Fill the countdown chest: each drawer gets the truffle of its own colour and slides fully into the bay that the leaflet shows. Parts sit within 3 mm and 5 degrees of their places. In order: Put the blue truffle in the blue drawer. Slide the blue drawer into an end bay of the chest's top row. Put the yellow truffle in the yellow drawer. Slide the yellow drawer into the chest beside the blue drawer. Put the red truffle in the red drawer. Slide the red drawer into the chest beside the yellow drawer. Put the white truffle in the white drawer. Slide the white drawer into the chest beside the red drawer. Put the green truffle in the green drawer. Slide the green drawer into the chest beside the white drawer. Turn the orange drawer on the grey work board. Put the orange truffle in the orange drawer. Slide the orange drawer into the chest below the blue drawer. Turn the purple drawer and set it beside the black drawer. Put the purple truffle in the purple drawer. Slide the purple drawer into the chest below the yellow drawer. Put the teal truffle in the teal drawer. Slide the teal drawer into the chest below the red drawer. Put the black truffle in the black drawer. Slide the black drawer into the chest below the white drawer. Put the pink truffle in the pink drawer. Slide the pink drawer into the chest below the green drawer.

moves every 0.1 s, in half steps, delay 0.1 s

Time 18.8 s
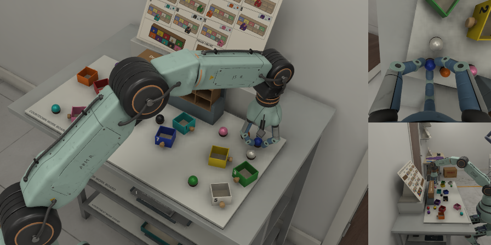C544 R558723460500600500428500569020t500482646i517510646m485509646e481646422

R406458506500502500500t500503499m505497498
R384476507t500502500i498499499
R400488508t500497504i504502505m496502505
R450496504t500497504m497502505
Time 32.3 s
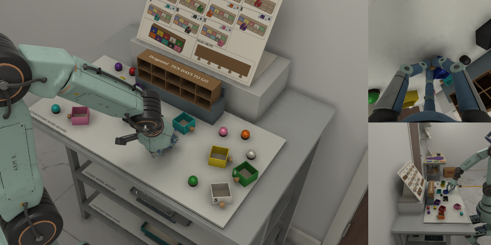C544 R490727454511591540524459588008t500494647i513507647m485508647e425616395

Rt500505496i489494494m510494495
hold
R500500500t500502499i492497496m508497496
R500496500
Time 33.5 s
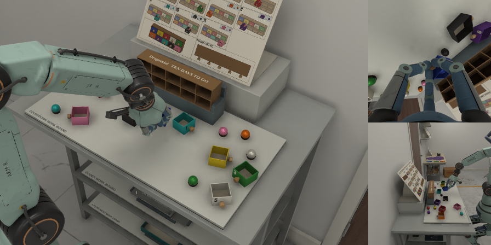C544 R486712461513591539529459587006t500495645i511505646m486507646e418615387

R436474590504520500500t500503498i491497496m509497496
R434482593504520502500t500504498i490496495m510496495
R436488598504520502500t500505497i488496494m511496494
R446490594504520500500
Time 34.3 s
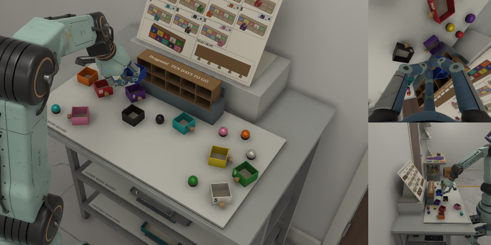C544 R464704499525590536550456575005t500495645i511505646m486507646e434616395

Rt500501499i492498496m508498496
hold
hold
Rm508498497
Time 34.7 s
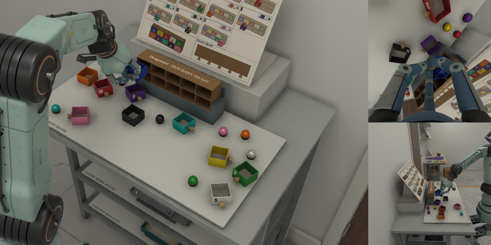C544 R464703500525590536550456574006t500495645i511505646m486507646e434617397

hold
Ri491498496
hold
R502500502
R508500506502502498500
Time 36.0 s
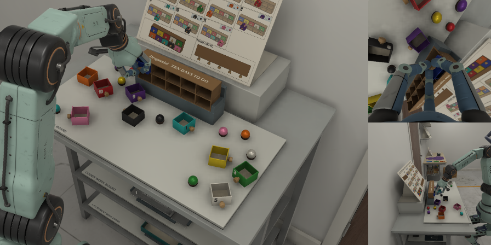C544 R471704510526589537552455573006t500494645i511505646m486507646e437619407

hold
hold
hold
Ri495499498m504499498
Rt500501500i499500500m501500500
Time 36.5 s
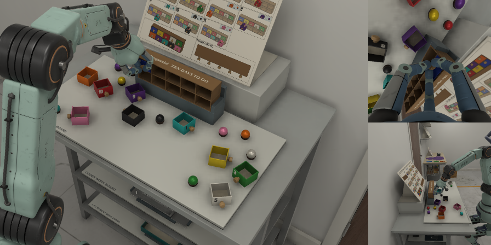C544 R473704512526589537552454572006t500494645i511505646m486507646e437619409

Rt500498500i502501500m498501500
Rt500495500i504502500m497502500
Rt500488501i506504500m494504500
Rt500489501i505504500
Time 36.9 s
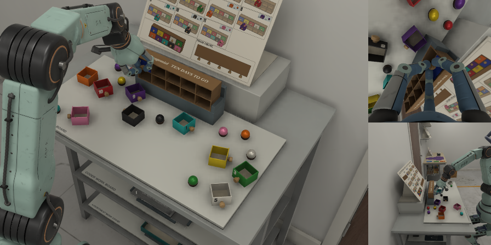C544 R473704512526589537552454572010t500493645i513506646m484508646e437619409

Rt500492501i502502500m498502500
Ri500501500
hold
Rm500502501
hold
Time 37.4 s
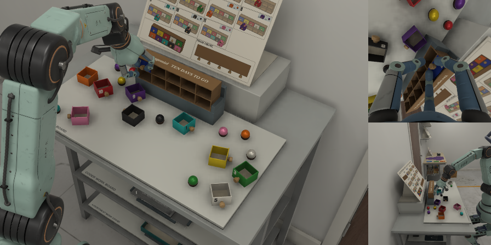C544 R472704512527589537552454572024t500481646i517509646m481510646e437619409

hold
R489494484t500502499i497499499m503500499
R479490467t500505498i493497497m507497497
R491492466496496500500t500508497i490494495m511494495
R513502473492488498500t500507497i491495495
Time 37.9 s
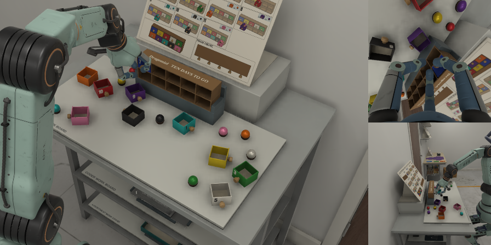C544 R470703508527589538551454572019t500483646i514508645m484510646e436618405

R537510465486480497500t500496502i505503503m497502503
R556514448480472497500m494503504
R567516437478464497500
R569518435476462497500
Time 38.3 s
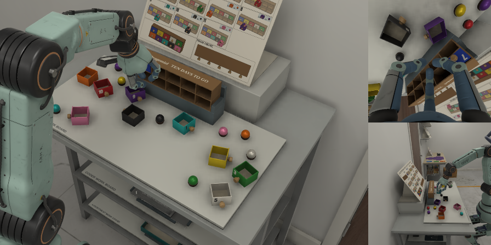C544 R477704500523592532539461583015t500484646i513508645m487508646e435618402

R571518433476460497500
R573518435478460497500
R573518433478460499500
R571518433478460501500
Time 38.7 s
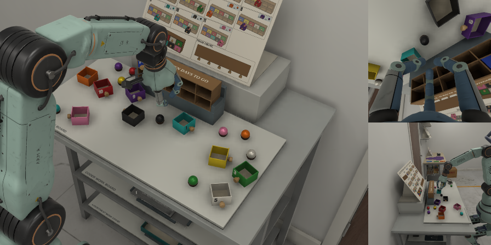C544 R494709483515596522508477597020t500482647i516509647m485509647e436618403

R571518433478458501500
R573518433480458501500
R573520433482458503500
R571522433482458505500
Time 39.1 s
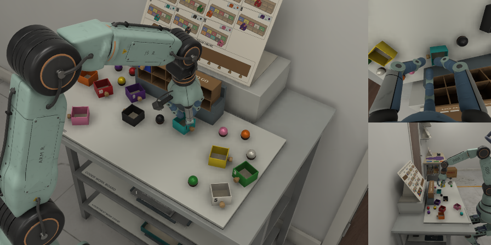C544 R510713468507599512478490597020t500482647i516509647m485509647e442620408

R567522437482460505500
R560522444484464505500
R542520462490476504500
R525518477494486502500
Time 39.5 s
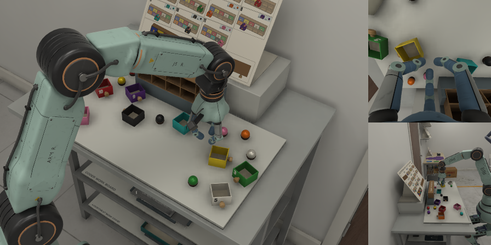C544 R524717455500600502452498587020t500482647i516509647m485509647e452624412

R510510488
hold
hold
hold
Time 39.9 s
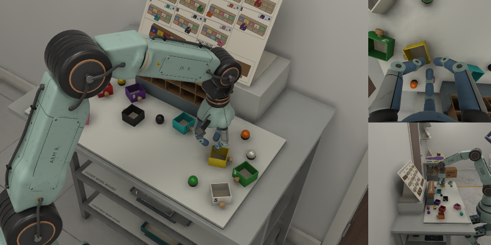C544 R526719453500600500448500585020t500482647i516509647m485509647e455626413

hold
R502514502t500505500i495497500m504498500
R502526500
R500526500t500505500i495497500m505497500
R500518500t500505500i495497500m505497500
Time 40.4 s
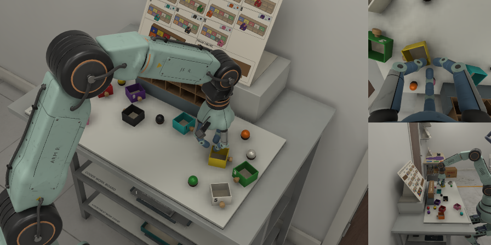C544 R526722453500600500448500586014t500485647i513508647m487508647e456626414

Rt500505500i495497500m505497500
Rt500505500i495497500m505497500
Rt500505500i495497500m505497500
Rt500502498i496497497m504498497
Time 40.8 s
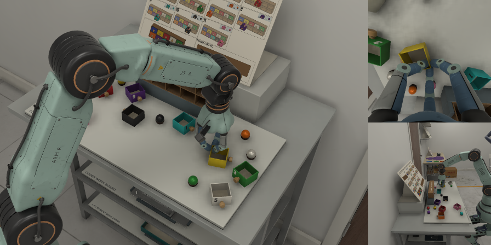C544 R526724453500600500448500586004t500490647i509505647m491505647e457627414

Rt500505496i492495494m508496494
Rt500509494i488493491m511493491
Ri489494493m511494493
Rm510494494
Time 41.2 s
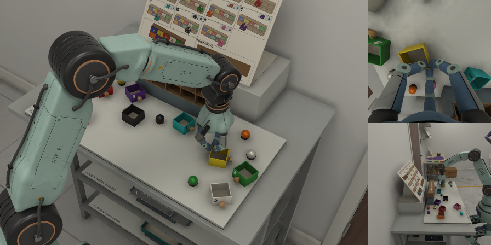C544 R526724453500600500448500586001t500491646i507504646m493504646e457627414

Rt500508496
R500496500
R500488500
R500476500
R498464502
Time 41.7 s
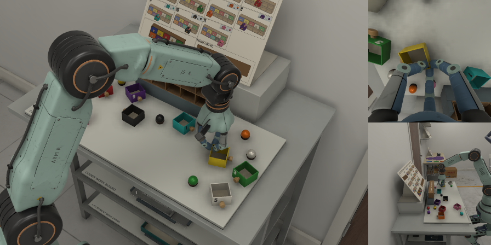C544 R526723453500600500448500586000t500491646i507504646m493504646e456627414

R498456504
R496458508
R496490510
R498528512
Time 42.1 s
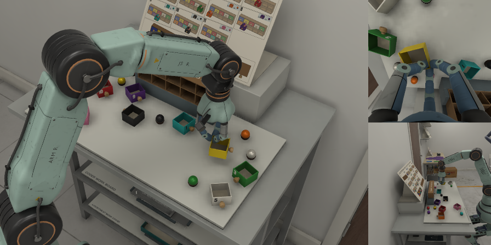C544 R525714454500600500448500586000t500491646i507504646m493504646e454625412

R498544508
R498540502
R500530500
R500522500
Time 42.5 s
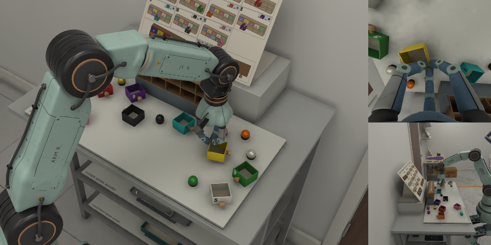C544 R525721456500600500448500586000t500491646i507504646m493504646e456626414

R500512500
hold
hold
Rt500506497i493495495m507495496
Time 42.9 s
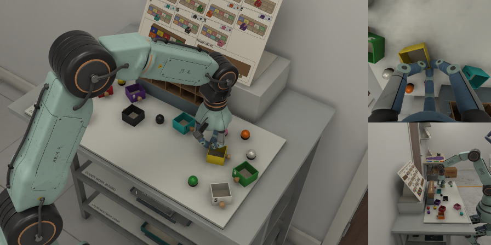C544 R525725456500600500448500586000t500491646i507504646m493504646e457627415

Rt500502499i497498499m502498499
R500498500t500499500i501501500m499501500
Rt500497500i503502500m497502500
Rt500495500i504502500m496502500
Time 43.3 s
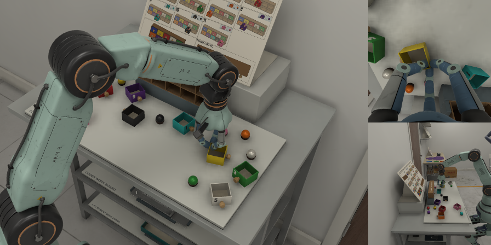C544 R525724456500600500448500586003t500490646i508505647m492505647e457627415

Rt500483500i515509500m486508500
Ri514508500
Rt500490500
hold
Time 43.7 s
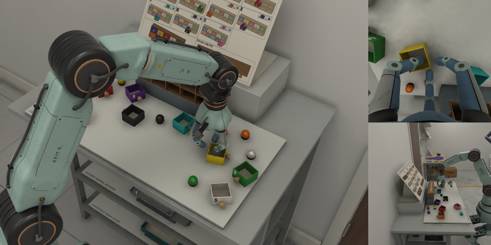C544 R525724456500600500448500586028t500476646i518511647m482510646e456627415

hold
hold
R500498500
R500494500
R500482500
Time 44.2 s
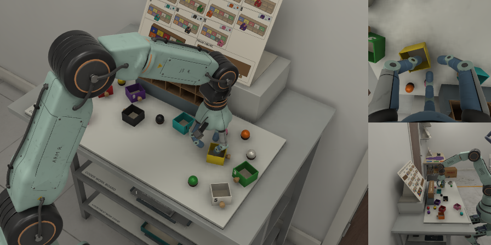C544 R525724456500600500448500586037t500473646i523514647m477513646e456627415

R500470498
R496470494
R492476492500502500500
R480484493
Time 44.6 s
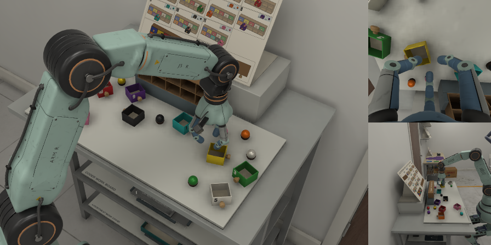C544 R525719455500600500448500586037t500473646i523514647m477513646e455626413

R464494497500502500500
R439498518500504500500
R418500543500506500500
R406500558500508500500
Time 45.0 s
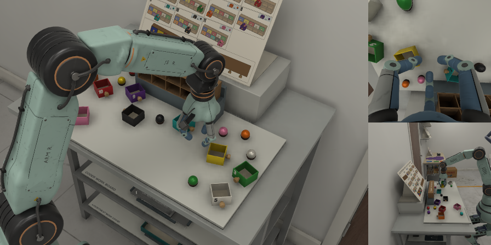C544 R517717456500600500450500587037t500473646i523514647m477513646e449623411

R399500566500508502500
R399500568500506502500
R399500570502506502500
R401500570502508502500
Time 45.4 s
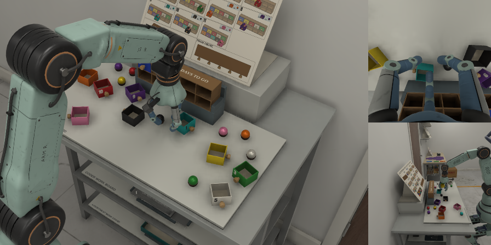C544 R495717469501600499455501589037t500473646i523514647m477513646e442620409

R401500570502508502500
R399502570502506502500
R399500570502506502500
R399500572500508504500
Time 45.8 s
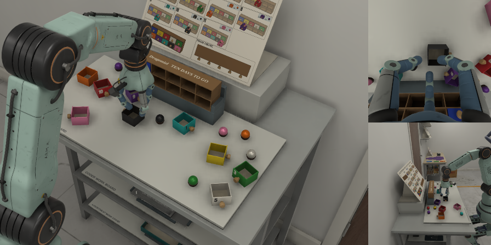C544 R471717486501600500460501592037t500473646i523514647m477513646e439620411

R403502574500508504500
R415502581502506502500
R430500587502508502500
R464500587502508502500
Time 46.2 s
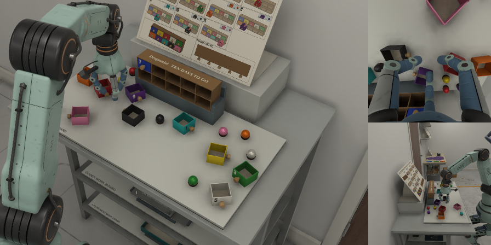C544 R451717502501600500466501594037t500473646i523514647m477513646e439623420

R499502584502506502500
R527506581502506502500
R545510576500506500500
R538516554
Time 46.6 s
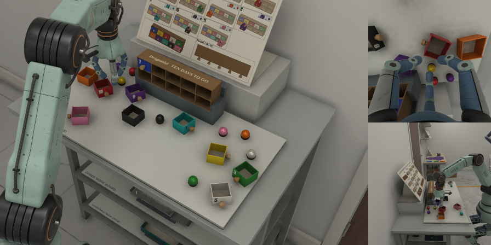C544 R450717518500600500470500595037t500473646i523514647m477513646e439632435

R523520531502502500500
R508512512
R502504502
hold
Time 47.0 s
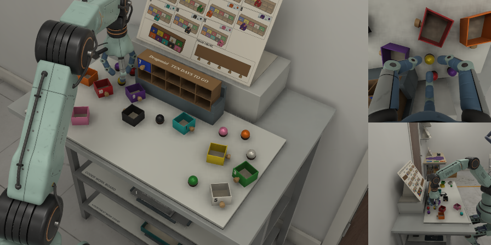C544 R456720526500600500472500596037t500473646i523514647m477513646e441638443

hold
hold
R500520500t500505500i496497500m504498500
R500536502
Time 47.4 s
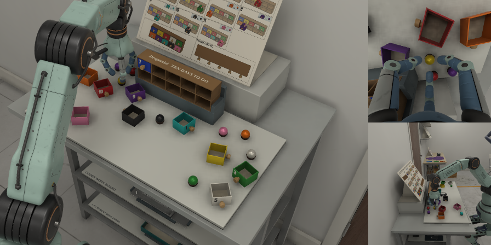C544 R456721526500600500472500596037t500474646i523514647m477513646e441638443

R500530502t500505500i496497500m504498500
R500516500t500505500i495498500m504498500
Rt500505500i496498500m504498500
Rt500505500i495498500m504498500
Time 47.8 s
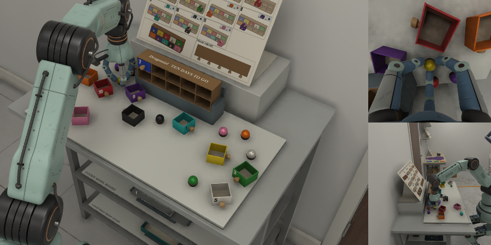C544 R456727526500600500472500596024t500481647i518510647m482510647e442639444

R500500500t500501499i498499499m502499499
Rt500504498i494496497m506496497
Rt500507496i490494494m510494494
Rt500508496i489493494m511494494
Ri489494495
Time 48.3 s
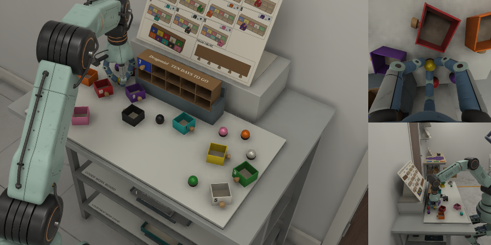C544 R456727526500600500472500596022t500482646i517510647m483510646e442639444

hold
R500498500m510495496
R498484500
R496466496
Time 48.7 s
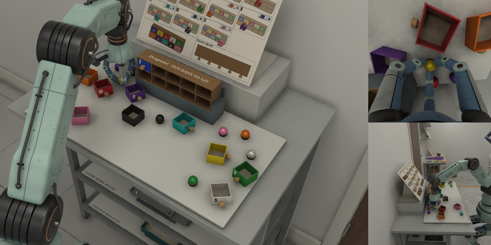C544 R456726526500600500472500596021t500482646i517509646m484509646e442639444

R491450486
R481444473
R474458457
R474480443
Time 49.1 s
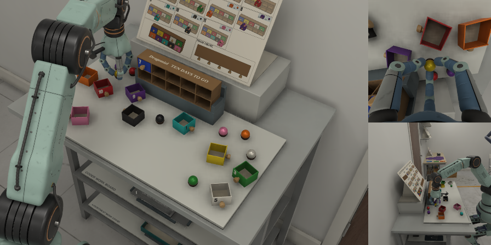C544 R453717523500600500472500596021t500482646i516509646m484509646e440635439

R499492430
R529498421
R561500416
R581500419
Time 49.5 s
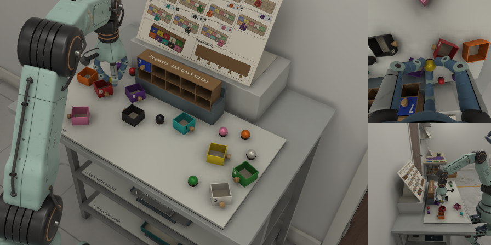C544 R452714511500600501472500596021t500482646i516509646m484509646e439626426

R593500424
R597500424
R597498426
R597498426498500498500m510494495
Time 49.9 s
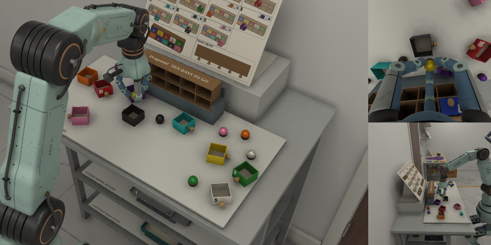C544 R470714493499600501472499596021t500482646i516509646m484509646e441622415

R599500426
R599500426
R599500428
R601500426
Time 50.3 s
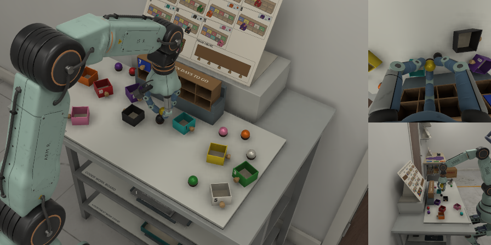C544 R494714475499600501472499596021t500482646i516509646m484509646e443621411

R599502426
R599504426
R593508432
R583516439
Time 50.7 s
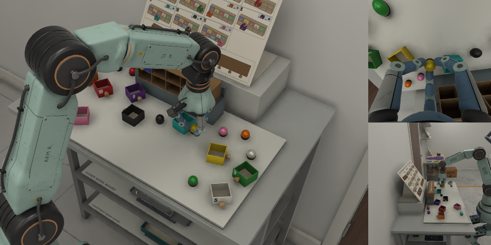C544 R513714461499600501472499596021t500482646i516509646m484509646e449623411

R558522456
R533522477
R512514492498500498500
hold
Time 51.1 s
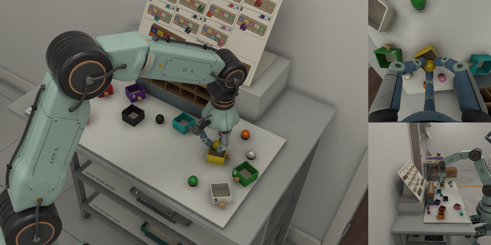C544 R528718450499600501472499596021t500482646i516509646m484509646e456626412

hold
R500500500
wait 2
R502504498
R504506494
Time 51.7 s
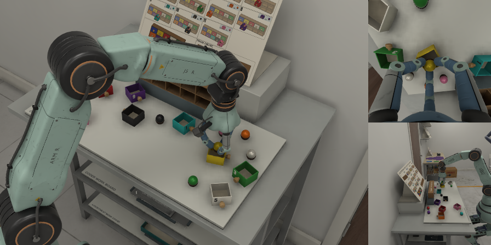C544 R529719449500600500472500596021t500482646i516509646m484509646e456626412

R504506496
hold
hold
hold
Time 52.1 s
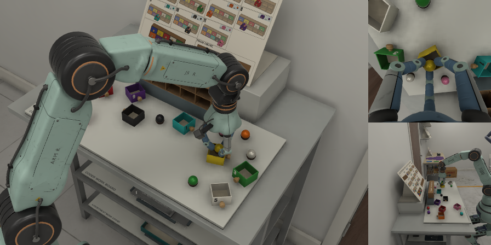C544 R530720449500600500472500596021t500482646i516509646m484509646e457626412

Rt500504499i495497498m505497498
Rt500501500i499500500m501500500
Rt500498500i502501500m498501500
Rt500497500i502501500m498501500
hold
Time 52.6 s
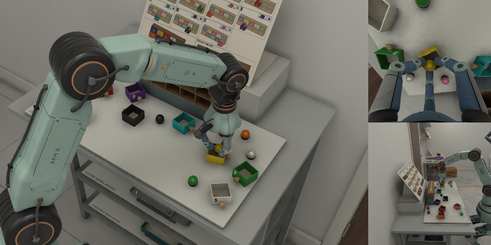C544 R530720449500600500472500596023t500481646i518510647m483510647e457626412

hold
Ri501501500m499501500
Rt500499500
Rm499501500
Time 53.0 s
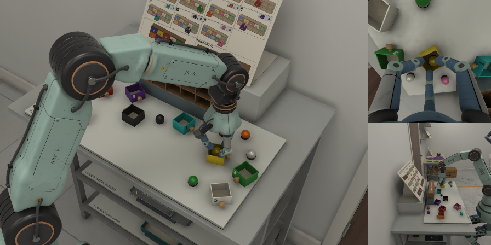C544 R530720449500600500472500596028t500478646i519511647m481511647e457626412

Rt500499500
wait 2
R498492500500502500500t500504500i496497500m504497500
R498486500500504500500
R498486504500508500500t500505500i495497500m504497500
R498490508500514500500t500505500i495497500m505498500
